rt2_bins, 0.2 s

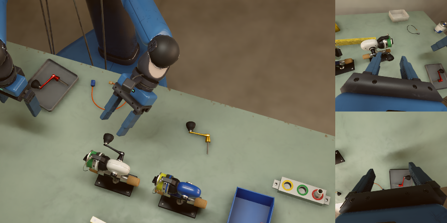R 500 78 131, 8 6 -99, -8 -99 -7, 94. L 482 354 183, 73 -33 -60, -42 -91 0, 52. Camera 899 707 1343, -38 -19 -90, -37 93 -4

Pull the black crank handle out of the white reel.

0 128 128 128 128 128 128 0 138 123 113 128 128 128 113
